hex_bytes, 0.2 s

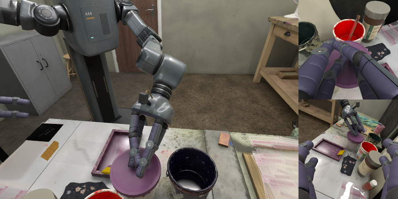R -395 243 307, 94 34 4, 15 -30 -94, 151, tips 22 -87 176, 22 87 176, -22 87 176, -22 -87 176. L -63 350 253, -42 57 -70, -85 1 52, 0, tips 22 -27 170, 22 -39 189, -22 -13 187, -22 10 187. Camera 527, -4 56 83, 100 7 0

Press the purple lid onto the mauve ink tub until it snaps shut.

8077F67FB7FF8008000008008008008008008008008008008008008007DC80581F7FF800800FFF8007F97E38007F480680080F8088008147FC
